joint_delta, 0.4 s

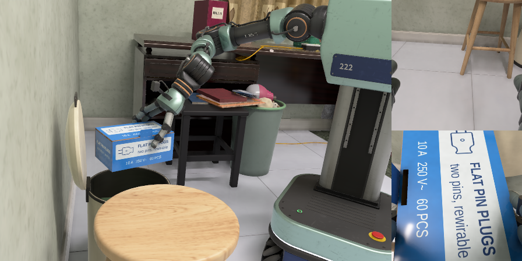R joints -18 74 117 29 -63 154, 491 -513 519, 55 -34 -76, -44 -89 8, 108, tips 0 -65 146, 12 60 147, -12 60 147. L joints -34 39 104 130 -31 -17, 405 262 413, 71 -64 -29, -67 -74 -2, 126, tips 0 75 145, 12 -74 147, -12 -74 147. Torso joints 300. Camera 1233 45 838, -84 -45 -31, -50 86 9

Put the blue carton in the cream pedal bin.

R549283430342408479485t500512502i500490501m500493501 L500500500499500500500
